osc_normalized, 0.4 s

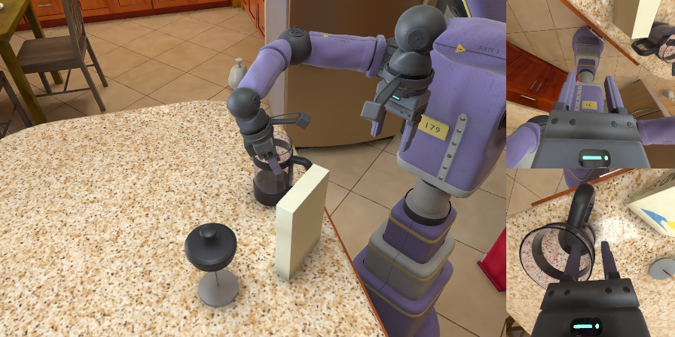R 357 -244 145, -29 23 -93, 64 77 -1, 31. L 324 -13 331, 3 1 -100, -5 -100 -1, 44. Camera 829 208 736, -49 -55 -68, -73 69 -3

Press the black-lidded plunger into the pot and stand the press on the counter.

[0.061, -0.045, 0.191, 0.000, 0.010, -0.167, 0.09, -0.063, -0.152, -0.136, -0.027, -0.139, -0.277, -0.12]
